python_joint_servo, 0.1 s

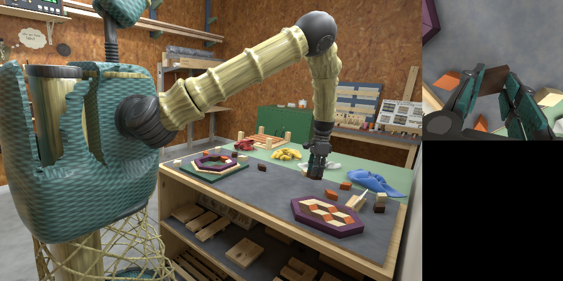R joints 135 38 10 93 -46 -49 60, 760 -479 101, -1 0 -100, 73 68 0, 34. Torso joints 594. Base. Camera -304 -841 508, 69 68 -27, 71 -70 4
arm.servo_j([2.358, 0.664, 0.166, 1.632, -0.807, -0.862, 1.043])
arm.gripper.move(0.034)
torso.move(0.594)
base.move(0.000, 0.000, 0.000)

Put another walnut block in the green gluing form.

arm.servo_j([2.380, 0.649, 0.160, 1.655, -0.809, -0.860, 1.055])
arm.gripper.move(0.028)
